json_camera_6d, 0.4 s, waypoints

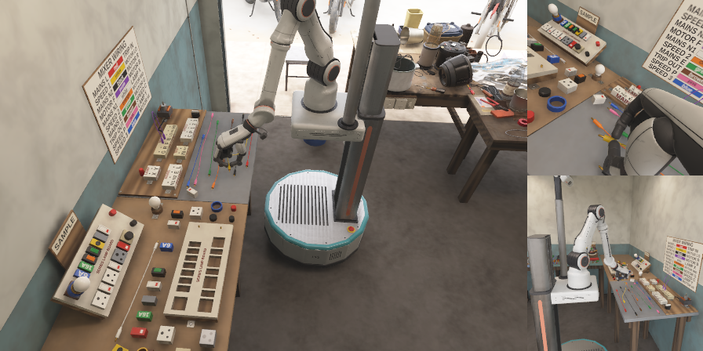R -152 -38 1544, -11 82 56, -98 0 -19, 0, tips 25 53 154, 27 77 156, 9 63 91, -14 60 81, -31 59 74. Base. Camera 1132, 0 -71 -71
{"arm": {"position": [-0.152, -0.038, 1.544], "rotation": [0.158, 0.566, -0.809, -0.982, 0.001, -0.191], "gripper": 0.000, "thumb": [0.025, 0.053, 0.154], "index": [0.027, 0.077, 0.156], "middle": [0.009, 0.063, 0.091], "ring": [-0.014, 0.060, 0.081], "little": [-0.031, 0.059, 0.074]}, "base": [0.000, 0.000, 0.000]}

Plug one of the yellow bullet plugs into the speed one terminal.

{"arm": {"position": [-0.208, -0.121, 1.599], "rotation": [0.511, 0.704, -0.493, -0.810, 0.202, -0.551], "gripper": 0.000, "thumb": [0.026, 0.066, 0.148], "index": [0.029, 0.065, 0.149], "middle": [0.009, 0.064, 0.090], "ring": [-0.015, 0.061, 0.080], "little": [-0.030, 0.059, 0.074]}, "base": [0.000, 0.000, 0.000]}
